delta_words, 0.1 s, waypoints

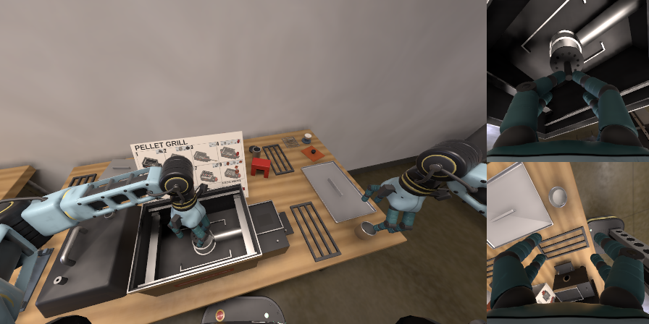R 388 452 220, 0 100 0, -12 0 -99, 74, tips 19 -45 131, 19 45 131, -19 45 131, -19 -45 131. L -146 502 180, -1 98 -21, 93 -7 -37, 7, tips 19 13 132, 19 -10 131, -19 -33 131, -19 33 131. Base. Head 0 47. Camera 671, 0 73 68, 100 0 0

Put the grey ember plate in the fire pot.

R right 0 tipaway 0 close 1t500500500i500500500m500500500r500499500 L down 29 tipaway 1 close 7t500495499i500511495m500500501r500501500 B499500501
